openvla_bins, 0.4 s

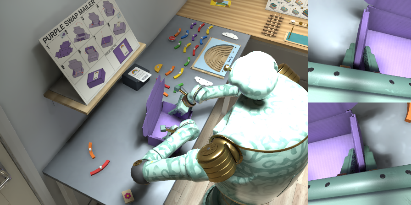R 92 45 1625, -58 40 70, 30 -70 65, 20. L 30 197 1489, -58 38 72, 31 -72 62, 21. Base. Camera 1272, -1 -67 -74

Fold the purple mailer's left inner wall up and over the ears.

128 129 128 128 128 128 0 128 128 128 127 127 126 0 128 128 128
